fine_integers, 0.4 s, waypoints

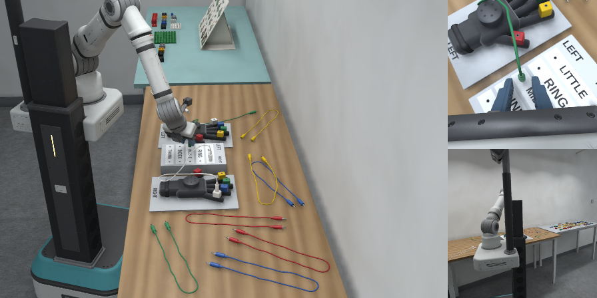R -71 -465 73, 57 -8 -82, -17 -98 -2, 28. Base. Camera -1698 -1009 1051, 84 21 -51, 25 -97 1
-7110,-46513,7316,29519,-2645,9320,2842,0,0,0

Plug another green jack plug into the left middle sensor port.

-10918,-46406,15441,28831,-4704,9402,2842,16,0,0
